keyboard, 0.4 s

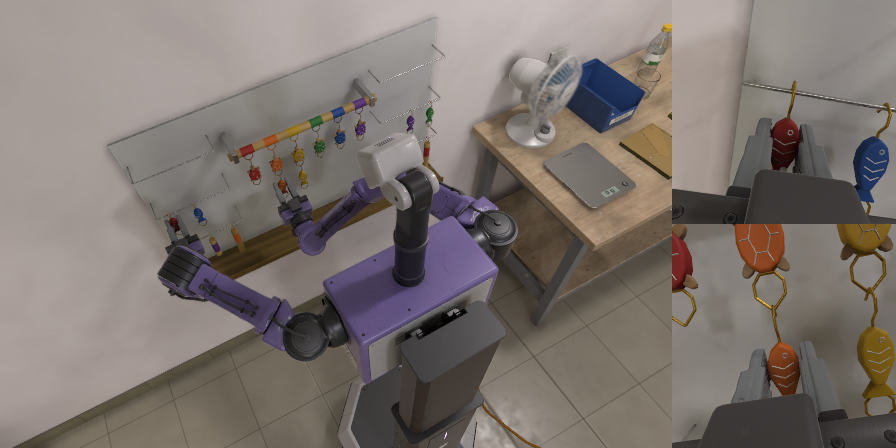R -269 1147 989, -44 -26 86, 89 0 46, 29. L -577 1128 851, -44 -26 86, 89 0 45, 23. Base. Camera 1445, -7 81 58, 100 9 0

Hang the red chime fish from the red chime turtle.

R> d5 f1 s11 z24 L> d13 r7 s23 x5
